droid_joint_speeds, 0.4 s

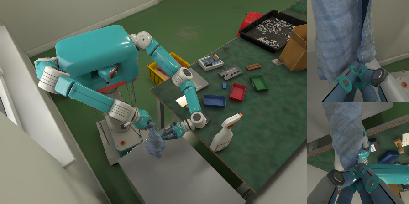R joints 124 18 -120 60 -8 46 89, 545 107 974, 5 57 -82, -54 71 46, 0, tips 0 -2 123, 6 0 128, 0 4 127, -7 0 128. L joints 53 37 -38 55 -55 80 -134, 551 152 812, -13 -92 -36, -73 -16 67, 0, tips 0 3 124, 5 0 128, 0 -5 127, -6 0 128. Torso joints 345. Camera 1002 -49 1756, -58 22 -79, 41 91 -5

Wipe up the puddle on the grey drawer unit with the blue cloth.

[0.01, 0.01, -0.02, 0.02, 0.02, -0.02, 0.06, 1.00, 0.000, 0.000, 0.000, 0.000, 0.000, 0.000, 0.000, 0.000, 0.000, 0.000, 0.000, 0.000, -0.03, 0.03, 0.00, 0.07, -0.01, -0.05, 0.06, 1.00, 0.000, 0.016, 0.018, 0.025, 0.000, 0.040, 0.000, -0.024, 0.037, -0.023, 0.000, 0.037, 0.000]
